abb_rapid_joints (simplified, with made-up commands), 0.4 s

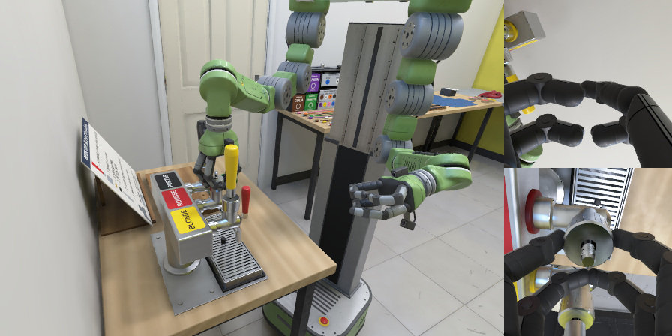R joints -17 26 43 41 124 142 -32, 601 -41 240, 0 -1 -100, -99 13 0, 34, tips 19 -24 146, 18 26 146, -18 5 140, -18 -5 140. L joints 40 -7 -7 125 93 -80 -151, 520 282 293, 92 -36 -16, 40 85 35, 0, tips 0 0 146, 18 -11 108, -18 -11 108, -18 11 108. Torso joints 835. Base. Camera 997 455 605, -64 -62 -45, -71 70 4
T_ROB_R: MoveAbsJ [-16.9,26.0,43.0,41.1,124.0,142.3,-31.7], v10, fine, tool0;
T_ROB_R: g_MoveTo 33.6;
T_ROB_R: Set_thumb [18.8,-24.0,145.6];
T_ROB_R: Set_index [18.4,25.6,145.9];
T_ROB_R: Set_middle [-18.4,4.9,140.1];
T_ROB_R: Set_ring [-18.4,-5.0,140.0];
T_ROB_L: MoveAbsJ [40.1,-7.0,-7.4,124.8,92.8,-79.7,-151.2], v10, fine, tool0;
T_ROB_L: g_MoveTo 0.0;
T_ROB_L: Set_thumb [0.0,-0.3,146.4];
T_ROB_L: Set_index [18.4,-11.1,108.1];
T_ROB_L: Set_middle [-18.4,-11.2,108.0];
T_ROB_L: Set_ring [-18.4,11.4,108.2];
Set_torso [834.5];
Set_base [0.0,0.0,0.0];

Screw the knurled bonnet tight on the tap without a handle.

T_ROB_R: MoveAbsJ [-15.5,32.7,29.9,49.2,121.3,146.0,20.4], v150, fine, tool0;
T_ROB_R: g_MoveTo 18.7;
T_ROB_R: Set_thumb [18.7,7.3,131.1];
T_ROB_R: Set_index [18.4,-19.2,122.5];
T_ROB_R: Set_middle [-18.4,-16.8,127.0];
T_ROB_R: Set_ring [-18.4,16.7,126.8];
T_ROB_L: MoveAbsJ [40.1,-7.0,-7.4,124.7,92.8,-79.7,-151.2], v10, fine, tool0;
T_ROB_L: Set_thumb [0.3,-0.9,146.2];
T_ROB_L: Set_index [18.4,-11.7,108.7];
T_ROB_L: Set_middle [-18.4,-11.8,107.8];
T_ROB_L: Set_ring [-18.4,11.4,108.7];
Set_base [0.0,0.1,0.0];
